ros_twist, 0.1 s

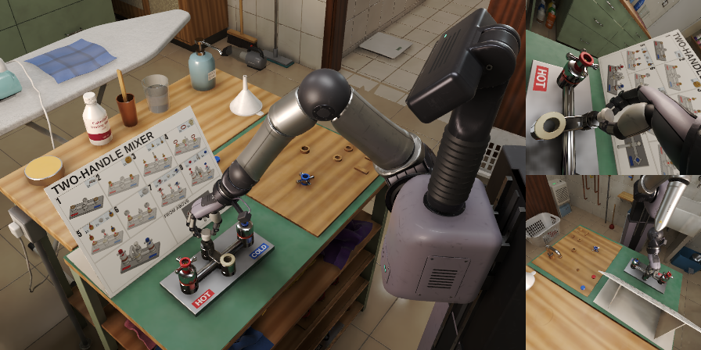R 513 -152 102, 0 0 -100, 99 12 0, 20, tips 12 24 104, 20 57 105, 4 56 105, -8 36 47. Base. Camera 302 625 1000, 7 -74 -67, -100 -9 -1

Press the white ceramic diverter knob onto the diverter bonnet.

twist: {linear: {x: -0.002, y: 0.002, z: -0.039}, angular: {x: 0.00, y: 0.00, z: 0.00}}
gripper: {position: 0.005}
thumb: {thumb_x: 0.009, thumb_y: 0.011, thumb_z: -0.010}
index: {index_x: 0.000, index_y: 0.000, index_z: 0.000}
middle: {middle_x: 0.000, middle_y: 0.000, middle_z: 0.000}
ring: {ring_x: 0.000, ring_y: 0.000, ring_z: 0.000}
cmd_vel: {linear: {x: 0.000, y: 0.000}, angular: {z: 0.00}}
